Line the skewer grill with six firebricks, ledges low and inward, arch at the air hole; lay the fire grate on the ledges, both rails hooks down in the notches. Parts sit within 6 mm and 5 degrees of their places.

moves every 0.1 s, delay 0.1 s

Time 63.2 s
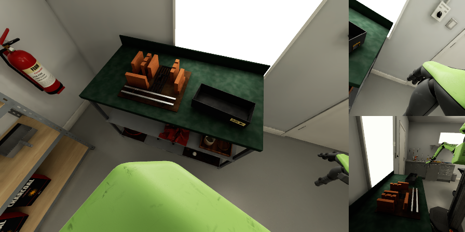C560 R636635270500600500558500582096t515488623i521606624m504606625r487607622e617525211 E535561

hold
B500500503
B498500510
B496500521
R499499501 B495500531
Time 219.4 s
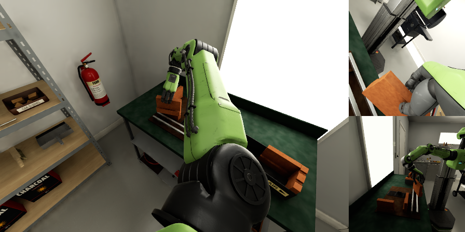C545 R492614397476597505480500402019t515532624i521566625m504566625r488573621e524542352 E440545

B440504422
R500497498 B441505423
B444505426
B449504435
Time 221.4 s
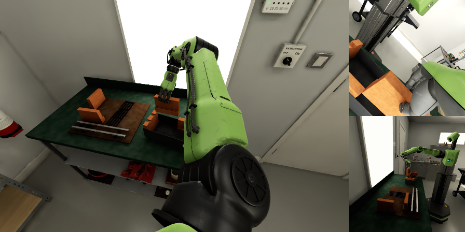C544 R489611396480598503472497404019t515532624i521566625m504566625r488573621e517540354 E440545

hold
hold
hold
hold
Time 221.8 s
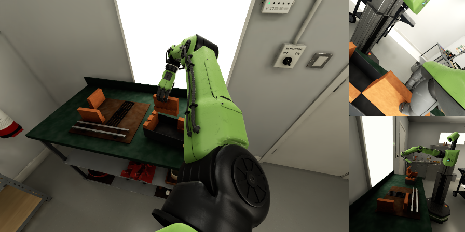C544 R488610395482598502468496405019t515532624i521566625m504566625r488573621e517539354 E440545

hold
R500503499e500505500
R500512500e500513500
R500518500e500520500
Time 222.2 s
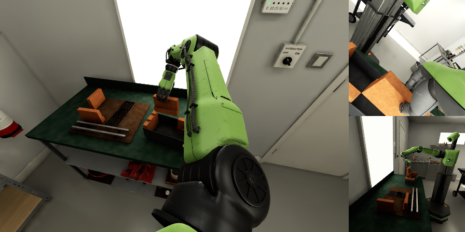C544 R488610395482598502468496405019t515532624i521566625m504566625r488573621e517539354 E440545

R500518500e500521500
R500513500e500515500
Re500507500
hold
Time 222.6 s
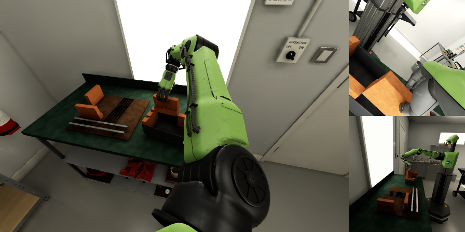C544 R488610395482598502468496405019t515532624i521566625m504566625r488573621e517539353 E440545

hold
hold
hold
R497499499501499500500
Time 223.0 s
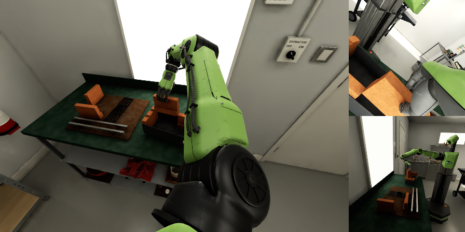C544 R488610395482598502468496405019t515532624i521566625m504566625r488573621e517539354 E440545

R494499499
R496499499501500500500
R499499500501500501500
R502500500501500502500
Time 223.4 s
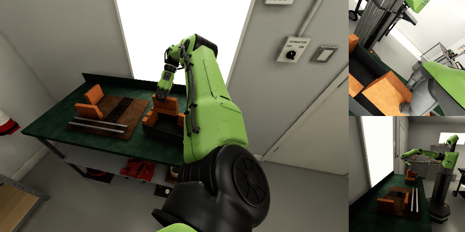C544 R487610395482598503469497405019t515532624i521566625m504566625r488573621e517539354 E440545

R503501499500500502500
R503502499500500502500
R502502499501500503500
R503503499501500503500
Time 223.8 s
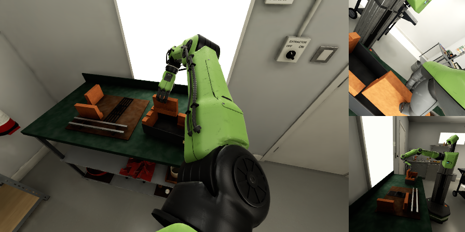C544 R488611395478598504469497405019t515532624i521566625m504566625r488573621e518539354 E440545

R504504499501500502500
R502503499
hold
hold
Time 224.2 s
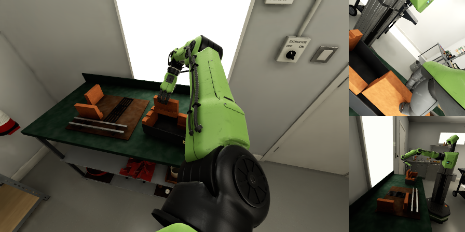C544 R489613395476597505469497405019t515532624i521566625m504566625r488573621e520540354 E440545

R500498499
hold
hold
R500500500
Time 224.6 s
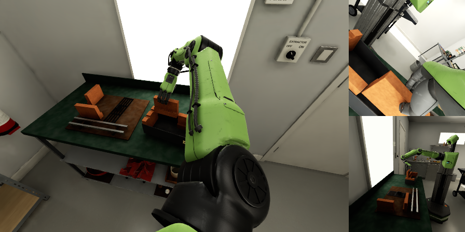C544 R489613395476597504469497405019t515532624i521566625m504566625r488573621e520540354 E440545

R500506499e501508500
R500514499e501516500
R500521500e501521500
R500524501e501522500
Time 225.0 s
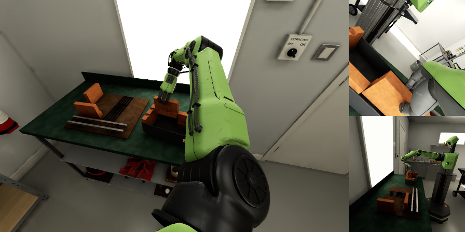C544 R489614395476597505469497405019t515532624i521566625m504566625r488573621e520539354 E440545

R500524500e501523500
R500521500e501522500
R500520500e501522500
R500519500e501521500
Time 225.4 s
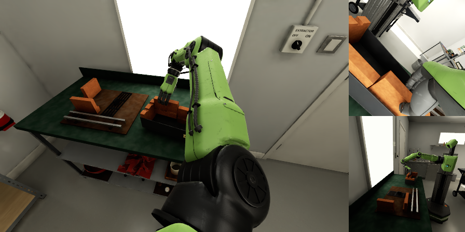C544 R489614395476597505469497405019t515532624i521566625m504566625r488573621e520539354 E440545

R499515500e500520500
R499508500e500513500
R500501499
hold
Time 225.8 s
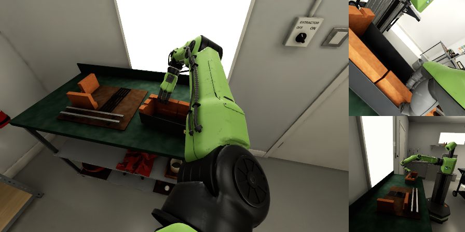C544 R489613395476597505469497405019t515532624i521566625m504566625r488573621e520540354 E440545

hold
hold
hold
R501499500500500501500
R502499501501501502500
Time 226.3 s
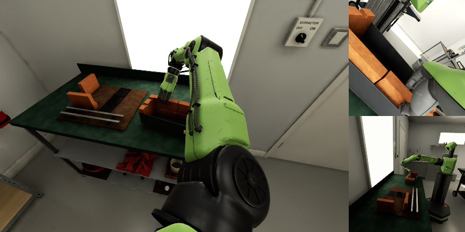C544 R489613395476597504469497405019t515532624i521566625m504566625r488573621e520540354 E440545

R502500501
hold
hold
hold
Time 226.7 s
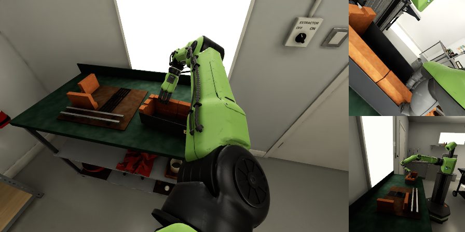C544 R489613395474596506469497405019t515532624i521566625m504566625r488573621e521540354 E440545

R500500499t504522492i499486496m500492497
Rt501508498i500495499m500497499
Rt500499500i500501500m500501500r500501500
Rt500498500i500502500m500502500r500503500
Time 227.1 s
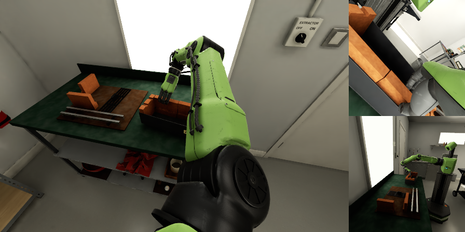C544 R489613395474596506469497405020t515531624i520566625m504566625r488573621e521540354 E440545

Rt500497500i500503500m500503500r500504500
Rt500497500i500504500m500504500r500505500
Rt500492500i500507500m500506500r500505500
Ri500504500m500504500r500502500
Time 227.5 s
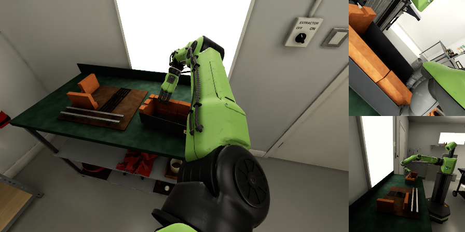C544 R489613395474596506469497405028t515527624i521571625m504570625r488578621e521540354 E440545

Ri500501500r500498500
Rr500496500
Rr500495500
hold
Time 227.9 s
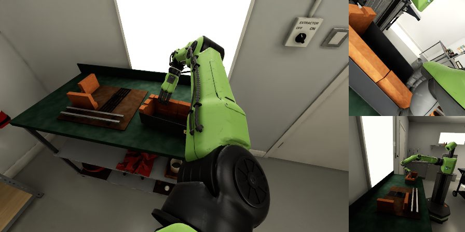C544 R489613395474596506469497405037t515521624i521574625m504573625r488576621e521540354 E440545

hold
R500497500
R500491500e499491500
R500483500e499482500
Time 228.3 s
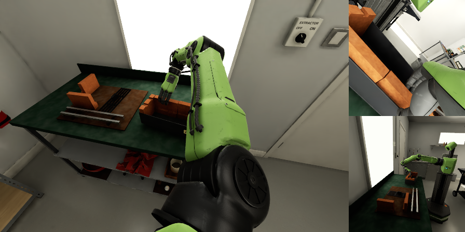C544 R489613396474596505469497405037t515521624i521573625m504573625r488574621e521540354 E440545

R500477499e499478500
R500475499e499478500
R500477499e499478500
R500483499e500479500
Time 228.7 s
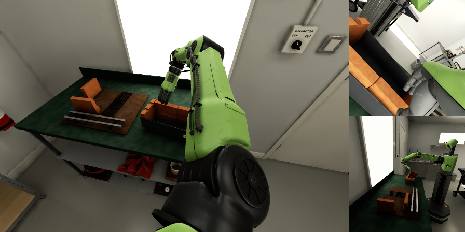C544 R489612396474596505469497405037t515521624i521573625m504573625r488574621e521541354 E440545

R500491499
hold
hold
hold
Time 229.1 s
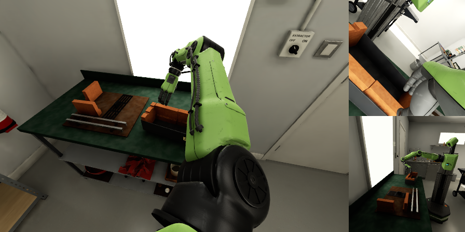C544 R489613395474596505469497405037t515521624i521573625m504573625r488574621e521540354 E440545

hold
hold
B504500505
R500500500 B513500515
B523501528
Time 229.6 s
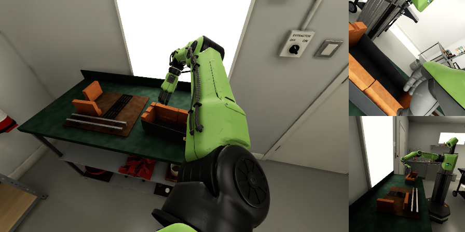C544 R489613396474596506469497405037t515521624i521573625m504573625r488574621e521540354 E440545

R494501501 B533501540
B542502549
B550502558
R498500500 B556503566
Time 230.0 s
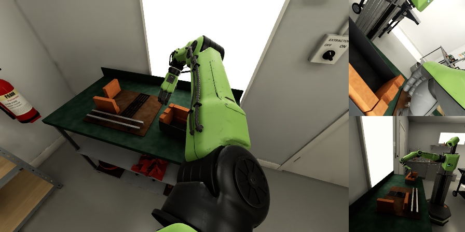C544 R489613395474596506469497405037t515521624i521573625m504573625r488574621e521540354 E440545

B560504572
R497500499 B563504575
B564504575
B563504575
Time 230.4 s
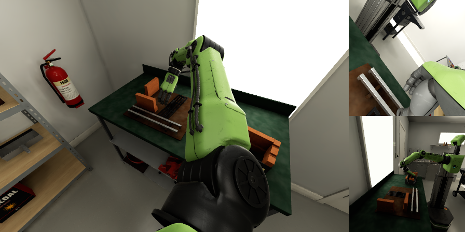C544 R489613395474596505469497405037t515521624i521573625m504573625r488574621e521540353 E440545

B560504573
B555504566
R501499499 B550503559
B543503549
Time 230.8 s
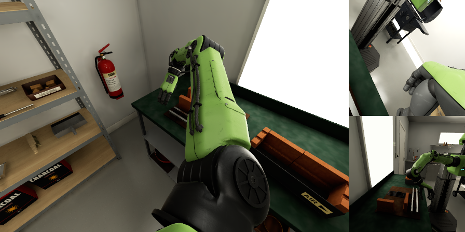C544 R489613395475597505469497405037t515521624i521573625m504573625r488574621e522540353 E440545

B534502540
R503499499 B524502528
B513501514
R505498499 B505501503
